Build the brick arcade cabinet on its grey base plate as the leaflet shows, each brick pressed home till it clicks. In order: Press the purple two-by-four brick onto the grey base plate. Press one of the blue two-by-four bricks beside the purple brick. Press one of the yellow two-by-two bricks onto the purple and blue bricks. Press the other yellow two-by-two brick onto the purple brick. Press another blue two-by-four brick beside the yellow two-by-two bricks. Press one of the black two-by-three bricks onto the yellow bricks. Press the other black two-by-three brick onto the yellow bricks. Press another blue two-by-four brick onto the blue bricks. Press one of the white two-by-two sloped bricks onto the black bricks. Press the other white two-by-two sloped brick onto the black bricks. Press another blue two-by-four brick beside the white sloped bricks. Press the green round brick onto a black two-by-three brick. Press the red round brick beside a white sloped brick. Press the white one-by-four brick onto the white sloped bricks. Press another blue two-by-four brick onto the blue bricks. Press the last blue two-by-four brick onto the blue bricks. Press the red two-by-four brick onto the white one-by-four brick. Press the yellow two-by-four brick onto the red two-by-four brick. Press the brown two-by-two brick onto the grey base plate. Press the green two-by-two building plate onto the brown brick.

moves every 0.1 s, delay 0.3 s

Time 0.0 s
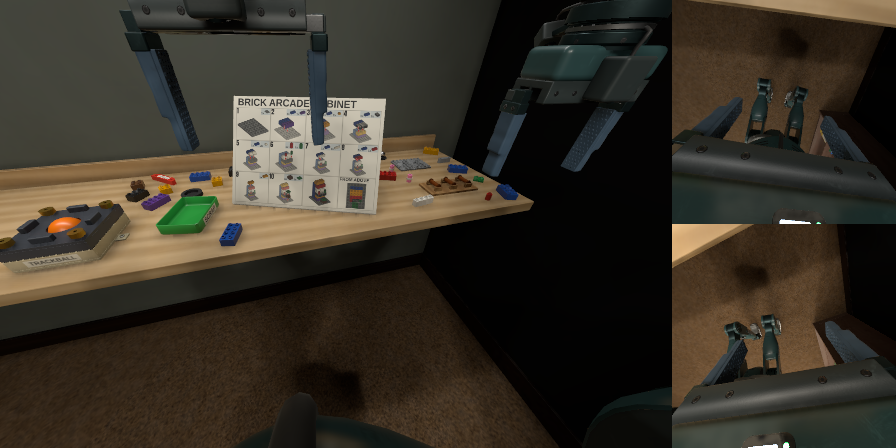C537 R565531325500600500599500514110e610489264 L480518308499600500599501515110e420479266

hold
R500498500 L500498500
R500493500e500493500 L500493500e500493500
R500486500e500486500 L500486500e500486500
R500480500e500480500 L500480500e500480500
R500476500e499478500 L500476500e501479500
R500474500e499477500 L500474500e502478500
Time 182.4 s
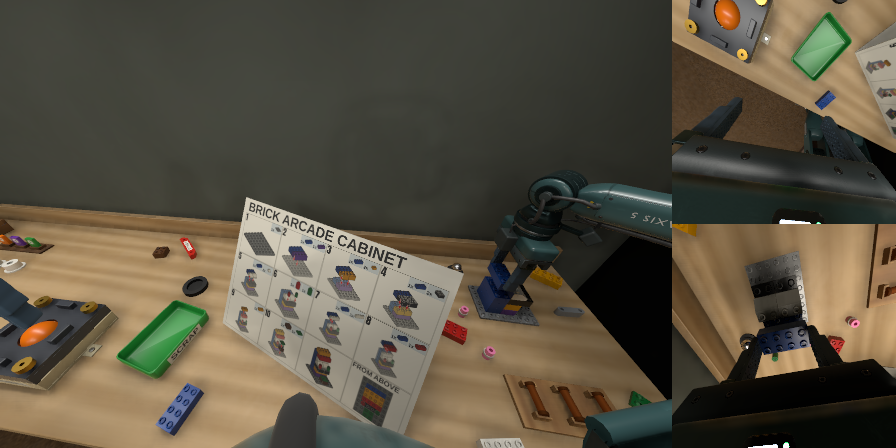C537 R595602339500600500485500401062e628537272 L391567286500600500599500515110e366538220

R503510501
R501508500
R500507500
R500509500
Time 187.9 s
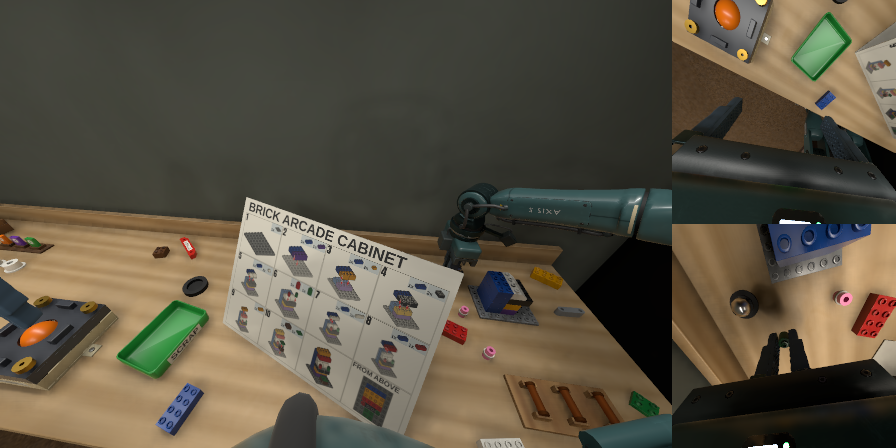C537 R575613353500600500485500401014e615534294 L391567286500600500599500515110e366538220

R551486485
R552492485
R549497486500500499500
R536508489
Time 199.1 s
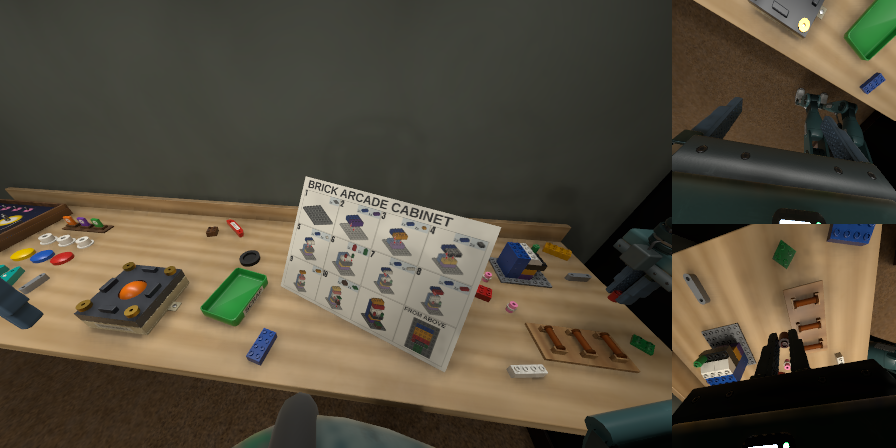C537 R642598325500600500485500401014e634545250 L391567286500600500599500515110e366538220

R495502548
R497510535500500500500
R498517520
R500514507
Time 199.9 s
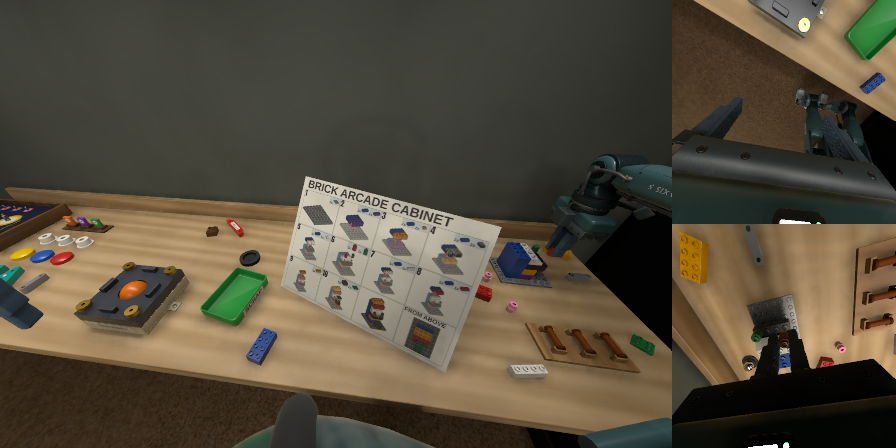C537 R638601357500600500485500401014e622538285 L391567286500600500599500515110e366538220

R500511499
R499513499
R498510500
R498508500
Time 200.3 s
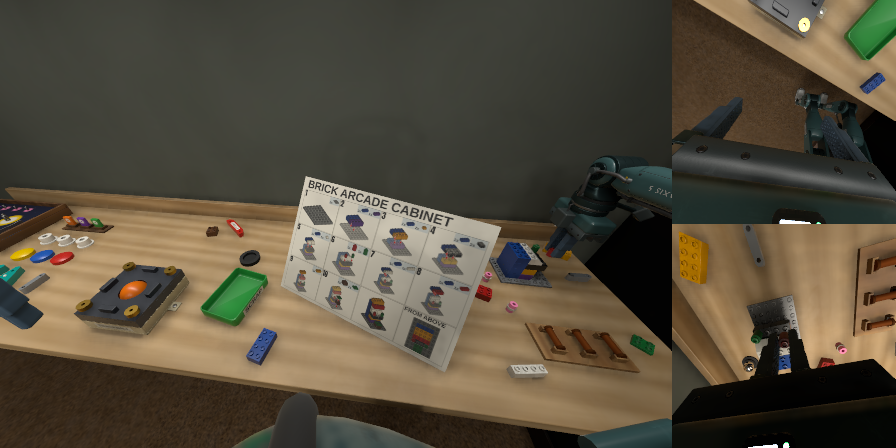C537 R639602357500600500485500401014e622538285 L391567286500600500599500515110e366538220

R499507500
R500506500
R500507500
R500506500
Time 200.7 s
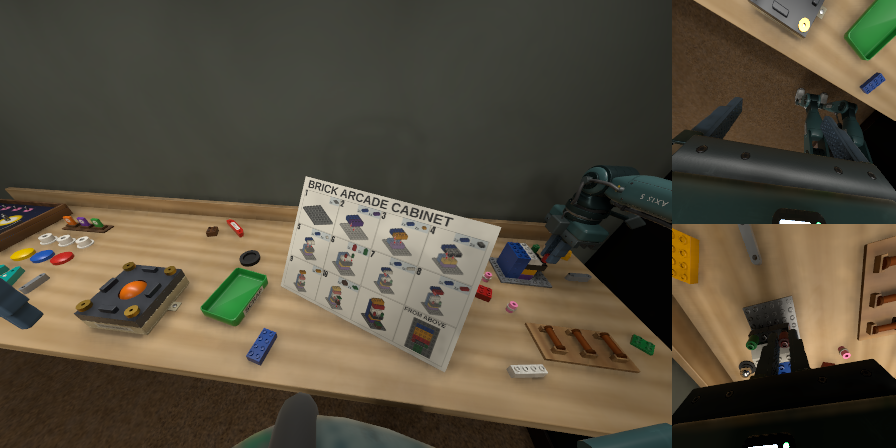C537 R638607357500600500485500401014e622540285 L391567286500600500599500515110e366538220

R500507500
hold
hold
R500505500
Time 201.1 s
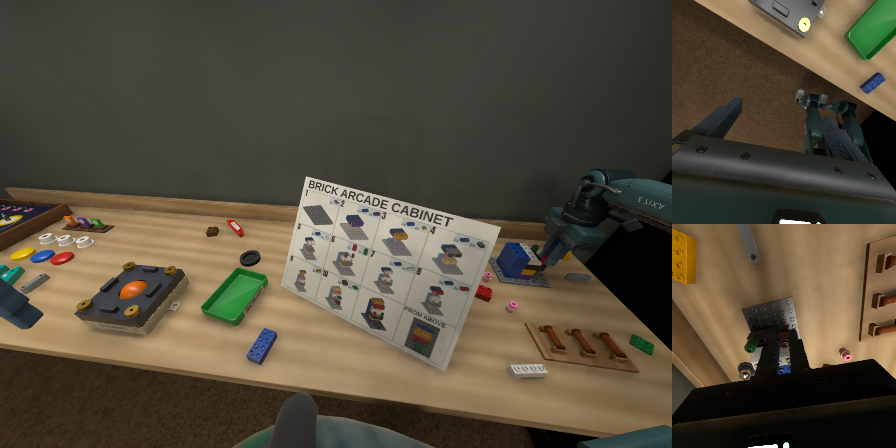C537 R638608357501600501485501401014e622540285 L391567286500600500599500515110e367538220

R500504500
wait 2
R500499500
R500496500
R500495501
hold
R500501500
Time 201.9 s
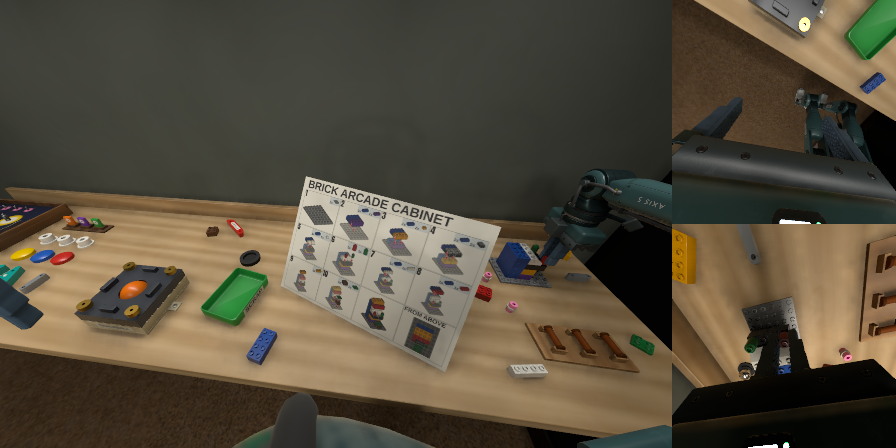C537 R638608357501600500485500401014e622540285 L391567286500600500599500515110e366538220

R500504500
R500506500
R500506500
R500505500
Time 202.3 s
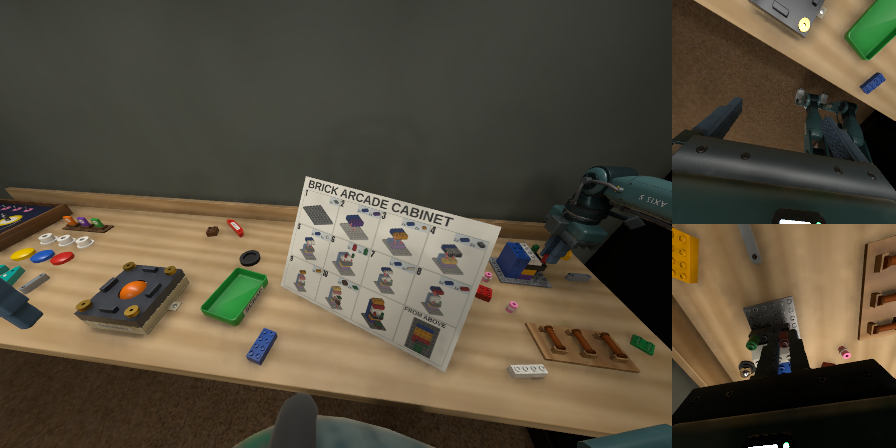C537 R638607357500600500485500401014e622540285 L391567286500600500599500515110e366538220

R500505500
hold
hold
R500501500
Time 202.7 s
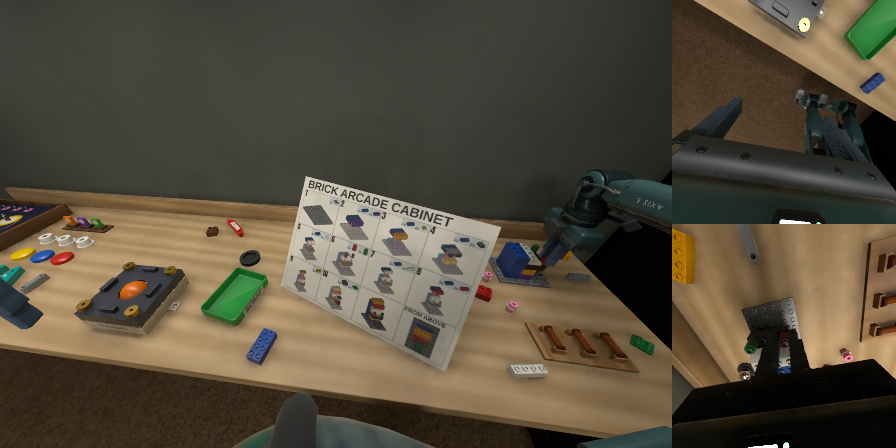C537 R638608357501600500485501401014e622540285 L391567286500600500599500515110e366538220

R500500500
R500499500
hold
hold
R500499500500500500510
R500500500500500500509
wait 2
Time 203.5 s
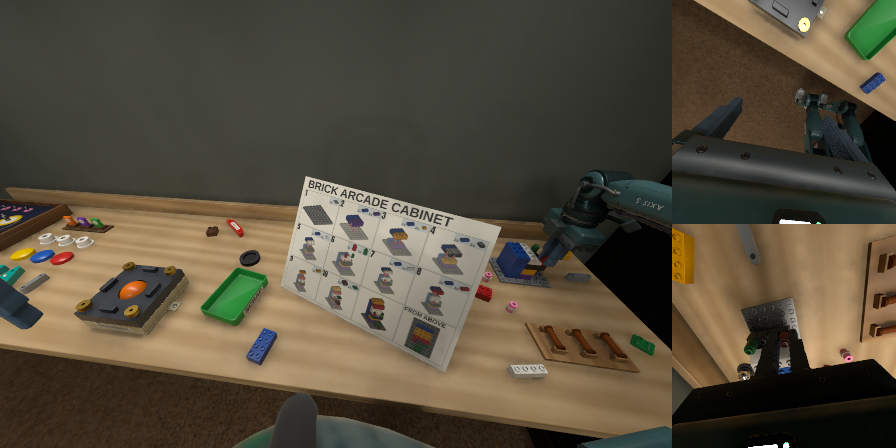C537 R638609357501600500485500401015e622540285 L391567286500600500599500515110e366538220

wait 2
R499484499e501492497
R494470497500499500500e504488492
R479472490500498500500e509490483
R464485482500497500503
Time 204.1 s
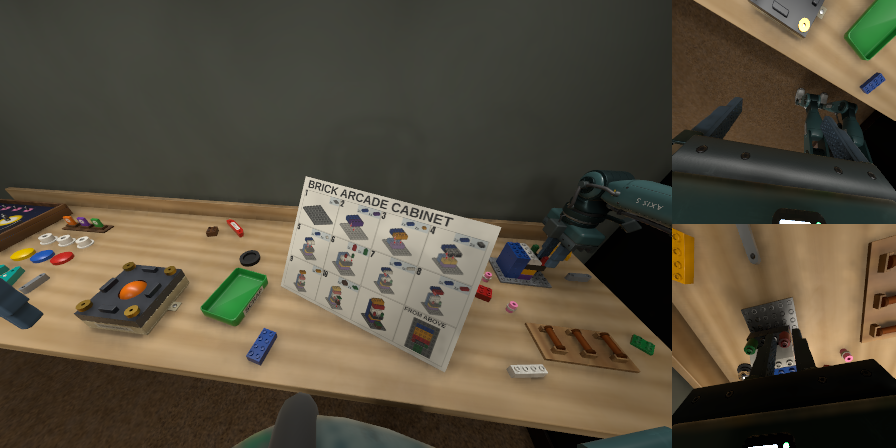C537 R638609357501600500485500401023e622540285 L391567286500600500599500515110e366538220

R457497477500497500500
R457504473500497500500
R461506468500497500500
R464506462500497501503
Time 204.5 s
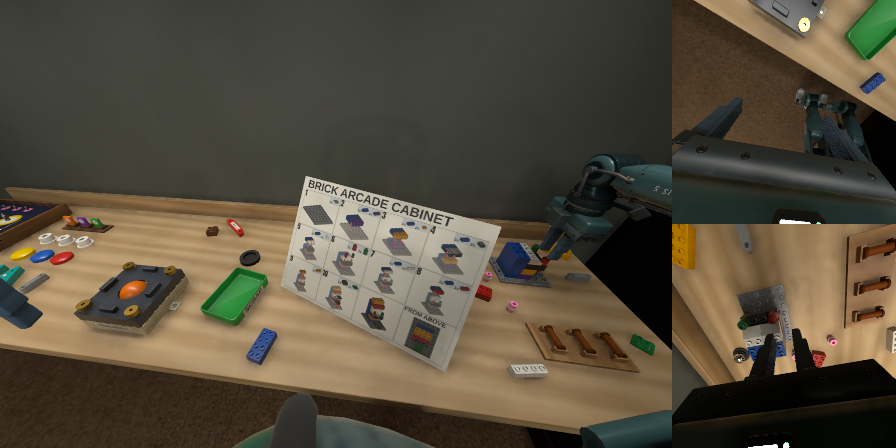C537 R630599353500600501487501401026e626537279 L391567286500600500599500515110e366538220

R469506457500497501500
R473506455499496500500
R476506453499496500500
R478506453499497501500
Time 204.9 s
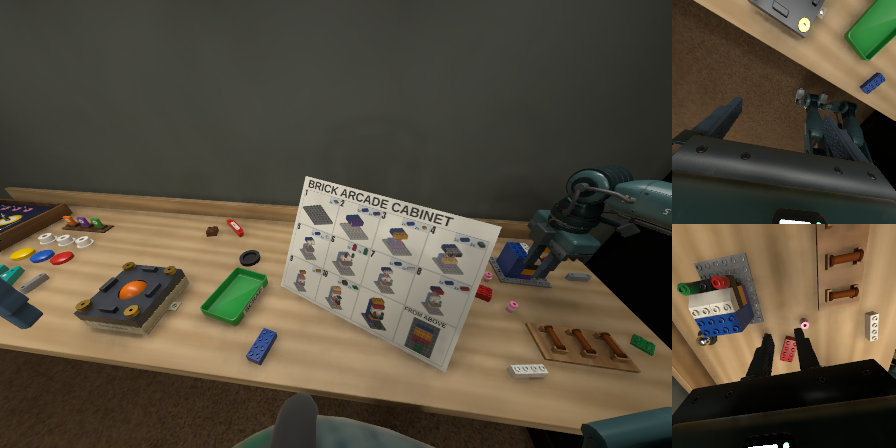C537 R613601340501600501492501400029e631540267 L391567286500600500599500515110e366538220

R479507452500497501500
R480511454500497500500e501513465
R482519457499497500500
R484525464499497501500
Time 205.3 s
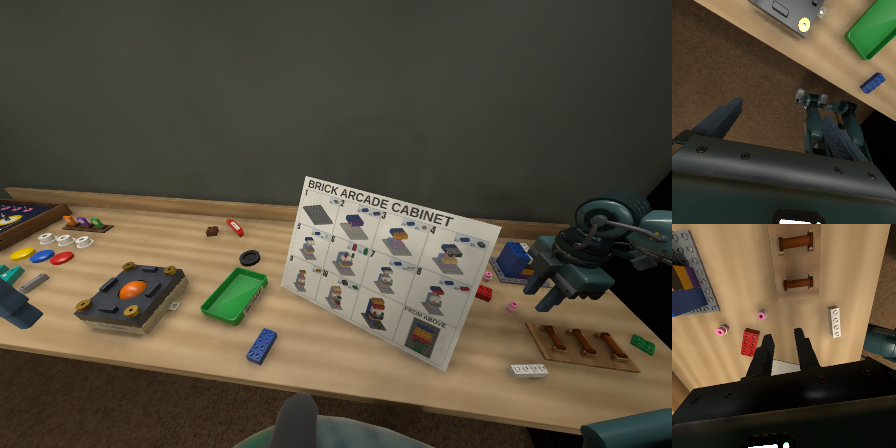C537 R603603321500600501497501400029e634544253 L391567286500600500599500515110e366538220

R489529475499497501500
R494528487
R498517496500499500500
R499506499
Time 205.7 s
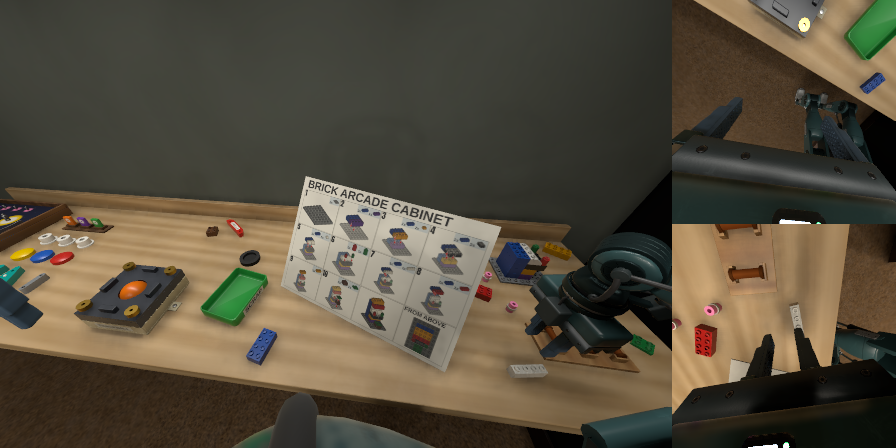C537 R595610303500600501501501400029e634548239 L391567286500600500599500515110e366538220

hold
hold
R503508499500500500497
R505516498500501500500
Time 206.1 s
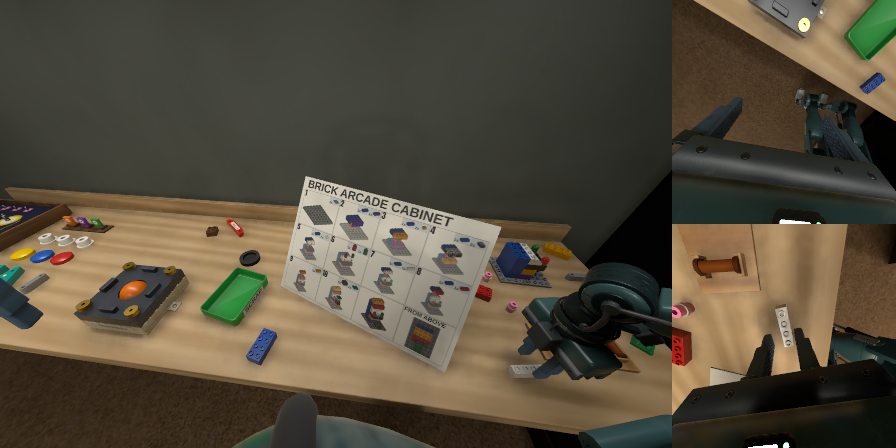C537 R593618299500600501503501400029e634547238 L391567286500600500599500515110e366538220

R503518498
R501514500e500502503
R500508500
hold
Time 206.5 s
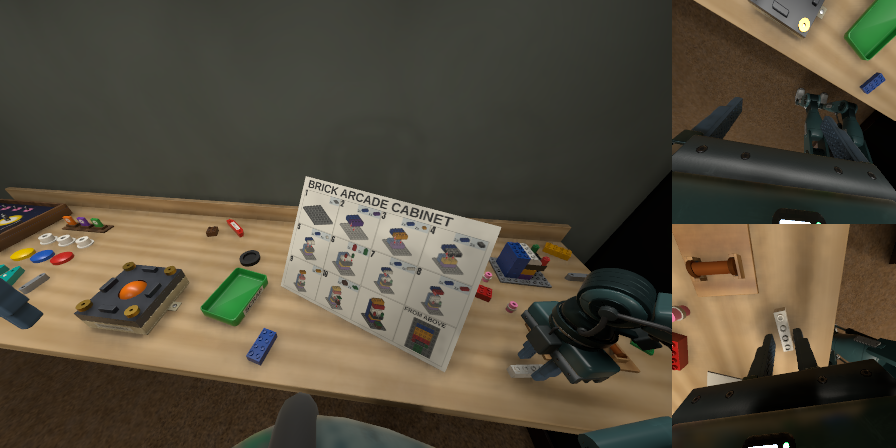C537 R594621299500600501503501400026e634547238 L391567286500600500599500515110e366538220

hold
R500500500500500500481
hold
hold
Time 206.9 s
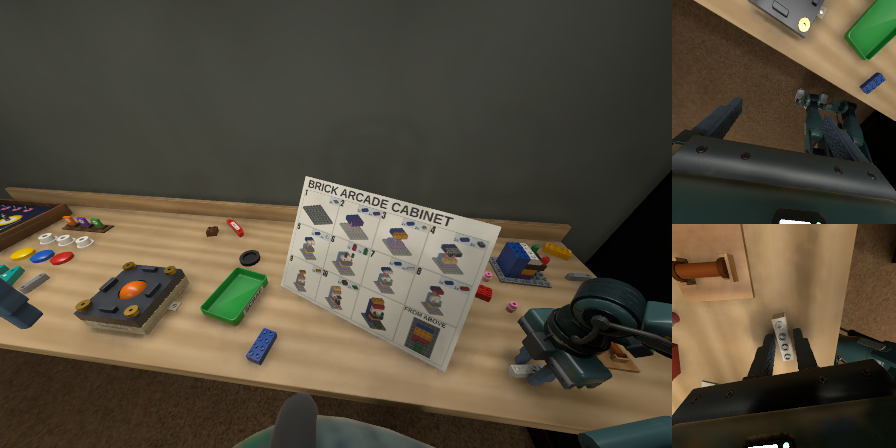C537 R594625299500600501503501400026e634547239 L391567286500600500599500515110e366538220

hold
hold
hold
hold
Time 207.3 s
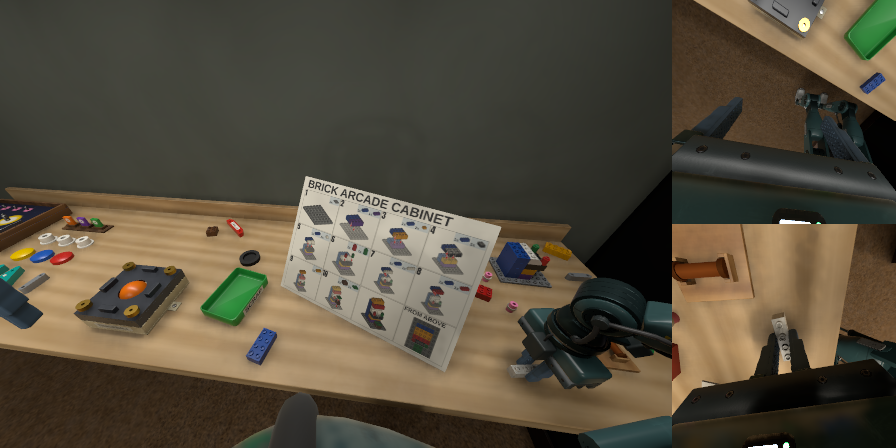C537 R594625299500600501503501400014e634547239 L391567286500600500599500515110e366538220

hold
R500483500500503500500
R501466502500508500500
R505456508500517500500
R511455518499526500500
R517462529499531500500
R521471539500532500500
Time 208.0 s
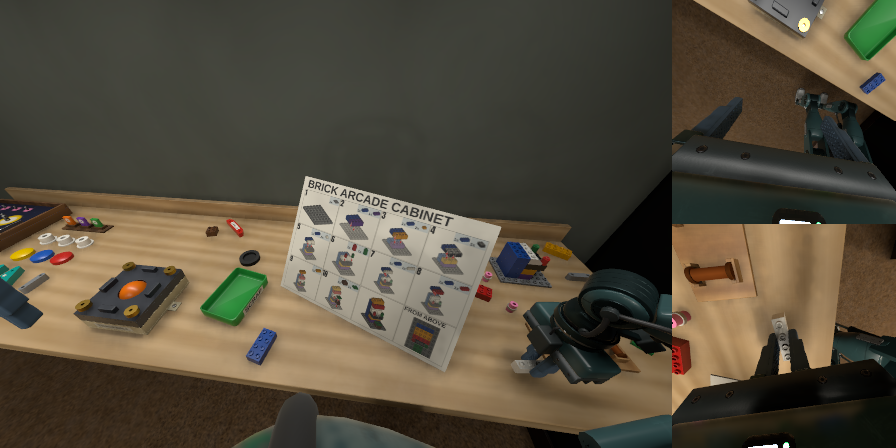C537 R595618299500600501497501400014e634548237 L391567286500600500599500515110e366538220

R524481544500532500500
R526488546500532500500
R526492548501532500500
R526494548501532500500
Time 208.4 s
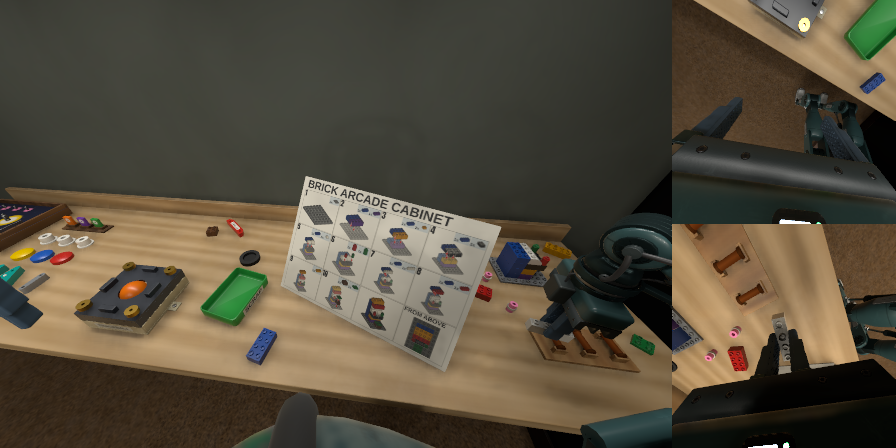C537 R601602310500600500457500410014e634546243 L391567286500600500599500515110e366538220

R527494548501532500500
R527494548500532500500
R526495548500531499500e486486541 Le501500500
R526495548500531499500e482485543
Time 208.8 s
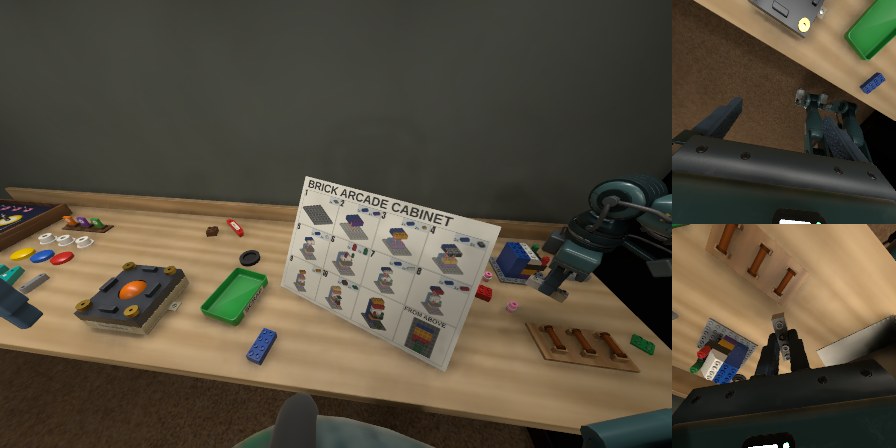C537 R612598330499600500421500439014e633542258 L391567286500600500599500515110e366538220

R526496548501531499500
R525501545501530499500
R518512533501522499500
R511519518501513499500
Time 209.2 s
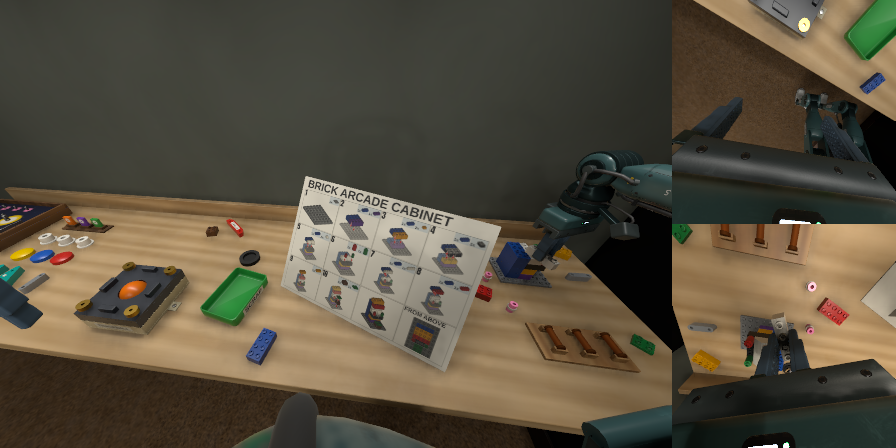C537 R622595350499600499402499480014e627536276 L391567286500600500599500515110e366538220

R506515507500506499500
R502506502500502500500
hold
hold
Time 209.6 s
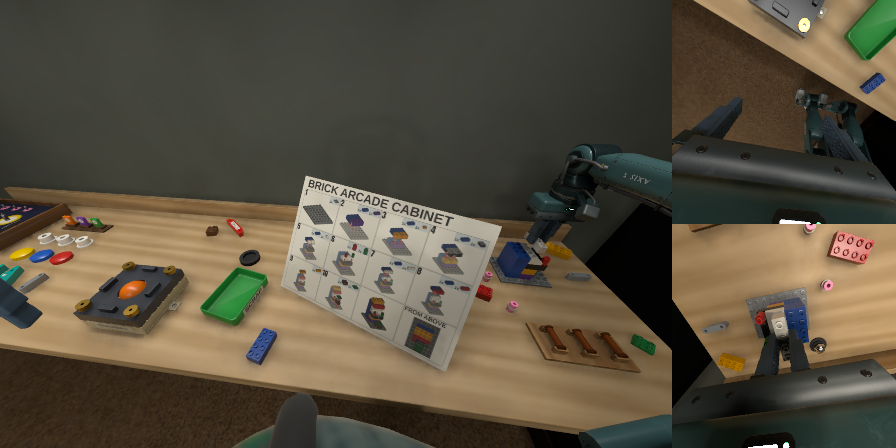C537 R630599364500600500401500513014e618536290 L391566286500600500599500515110e366538220

R500502500500499500500
R499504500
R499506500500499500500
R499506500
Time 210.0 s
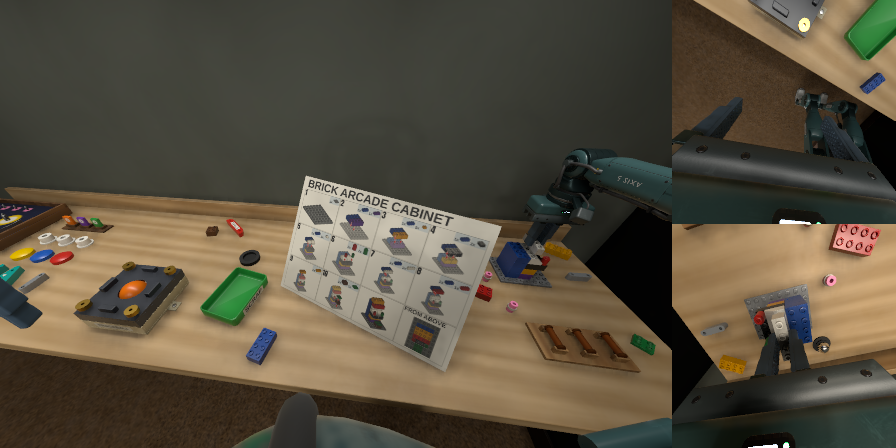C537 R631600365500600500401500515014e617537291 L391566286500600500599500515110e366538220

R500508500
R500509500
R500510500
R500513500
